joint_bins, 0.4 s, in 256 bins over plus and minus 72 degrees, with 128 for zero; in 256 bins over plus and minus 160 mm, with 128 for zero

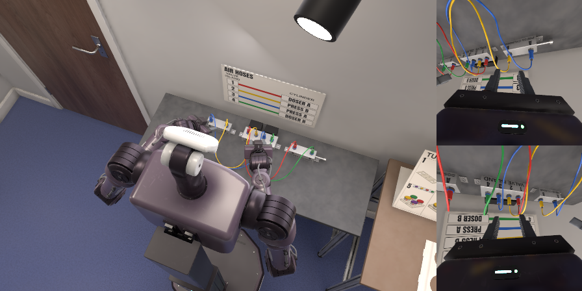R joints -14 13 -30 109 8 -43 5, 471 -47 165, 69 26 -67, -36 93 0, 43. L joints -14 27 -9 112 -32 -42 33, 475 172 166, 60 -28 -75, 42 91 0, 39. Torso joints 911. Base. Camera -203 -240 1642, 37 21 -90, 38 -92 -6

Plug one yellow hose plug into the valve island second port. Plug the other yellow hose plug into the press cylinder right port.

117 136 128 150 132 119 126 117 107 135 142 148 129 137 131 115 128 128 128 128
